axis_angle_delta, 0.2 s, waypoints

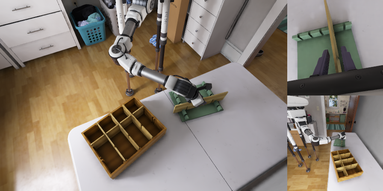R 748 295 816, -17 65 -74, 97 25 0, 28. Base. Camera 1195 -25 1545, -55 1 -83, 3 100 -1

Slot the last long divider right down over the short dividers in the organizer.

position: 0.0 0.0 -0.2; rotation: -0.86 -0.47 -0.21 0.1; gripper: 0.0
base: 0.0 0.0 0.0
